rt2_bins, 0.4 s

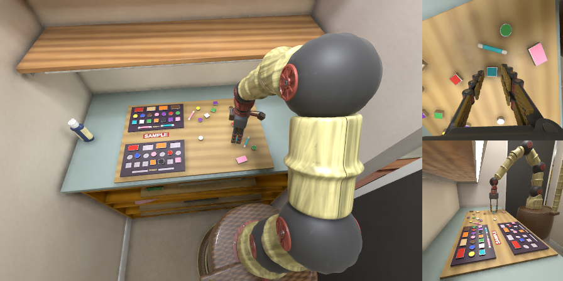R 489 -84 53, 1 0 -100, -90 43 -1, 38. Camera 44 171 780, 52 -15 -84, -28 -96 0

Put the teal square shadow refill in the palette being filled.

0 129 128 119 128 128 115 181
